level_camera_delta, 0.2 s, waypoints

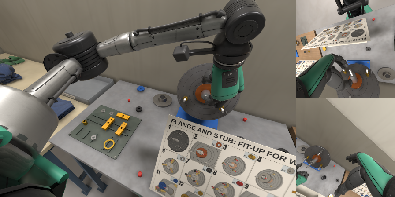R 336 -29 266, 0 100 0, 43 0 90, 96, tips 15 -12 123, 21 106 124, 4 106 125, -13 107 122, -28 104 102. L 184 243 326, 10 64 76, -25 -73 64, 40, tips 15 -19 124, 24 -74 125, 7 -75 125, -10 -40 65, -22 -39 59. Base. Head 26 39. Camera 565, -1 65 76, 100 1 0

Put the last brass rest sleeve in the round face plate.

R499500500500500500500 L448486513491486498499t500500500i500501500m500500500r500500499l501500500
